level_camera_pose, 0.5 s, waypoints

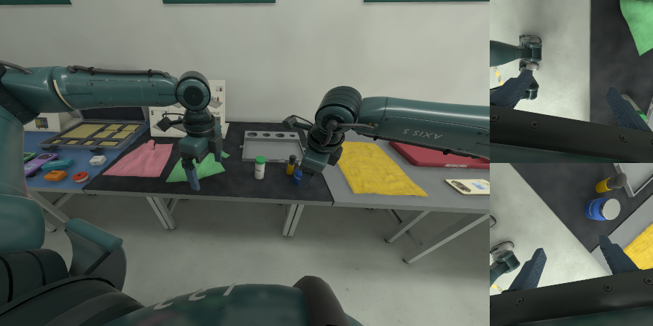R 177 307 337, 8 95 31, 49 -31 82, 79. L -102 303 333, -2 100 -1, 36 1 93, 110. Base. Camera 476, 0 64 77, 100 0 0
R544577334508595531549469582079 L475576333498600499536501593110 B500500500

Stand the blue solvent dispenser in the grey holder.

R546580340512591540588472537079
